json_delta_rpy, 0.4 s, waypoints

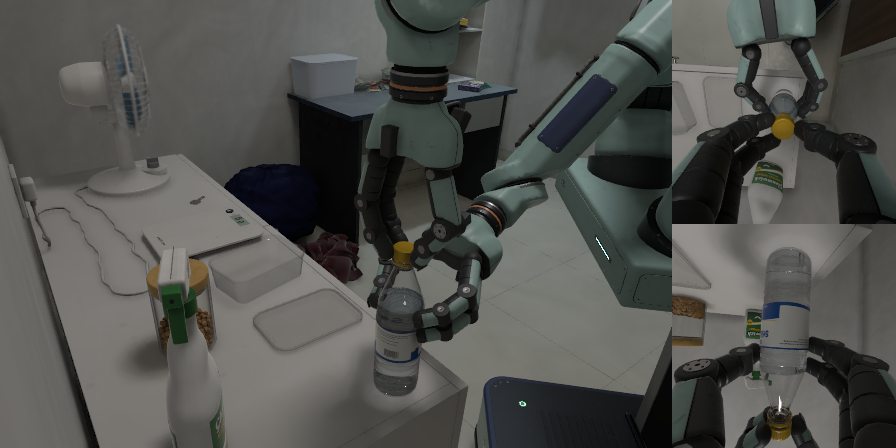R 517 427 123, 54 77 -34, -82 57 0, 53, tips 0 -39 176, 15 37 177, -15 36 177. L 522 434 221, 0 0 -100, -79 62 0, 18, tips 0 23 176, 15 -20 178, -15 -15 177. Camera 511 961 510, 16 -88 -45, -98 -18 1

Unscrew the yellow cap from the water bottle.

{"right": {"position": {"x": -0.2, "y": -0.7, "z": -1.0}, "rotation": {"roll": -0.1, "pitch": 0.0, "yaw": -0.2}, "grip": 0.25, "thumb": {"thumb_x": 0.0, "thumb_y": 29.9, "thumb_z": -9.4}, "index": {"index_x": 0.0, "index_y": -21.9, "index_z": -5.4}, "middle": {"middle_x": 0.0, "middle_y": -22.4, "middle_z": -5.7}}, "left": {"position": {"x": -1.4, "y": 0.7, "z": 2.4}, "rotation": {"roll": -0.1, "pitch": 0.1, "yaw": 40.9}, "grip": 0.02, "thumb": {"thumb_x": 0.0, "thumb_y": -27.5, "thumb_z": -12.5}, "index": {"index_x": 0.0, "index_y": 23.1, "index_z": -10.0}, "middle": {"middle_x": 0.0, "middle_y": 19.0, "middle_z": -9.0}}}
